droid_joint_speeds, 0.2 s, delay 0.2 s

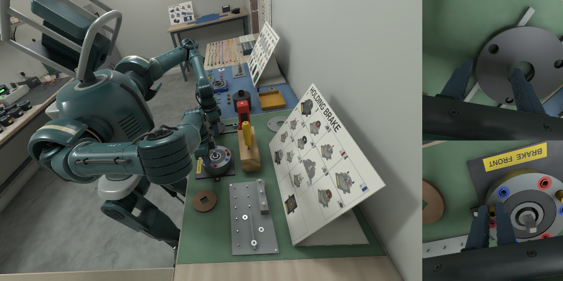R joints 100 13 -112 116 -89 68 -85, 317 -5 67, -1 0 -100, -11 99 0, 10. L joints 91 64 -115 134 -107 73 -82, 305 237 32, 0 0 -100, -44 90 0, 53. Torso joints 419. Base. Camera 526 -527 637, -24 73 -64, 97 14 -20

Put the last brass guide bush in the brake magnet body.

[0.00, 0.00, 0.00, 0.00, 0.00, 0.00, 0.00, 1.00, -0.01, 0.00, 0.00, -0.01, -0.01, -0.01, -0.01, 0.52, 0.000, 0.000, 0.000, 0.00]
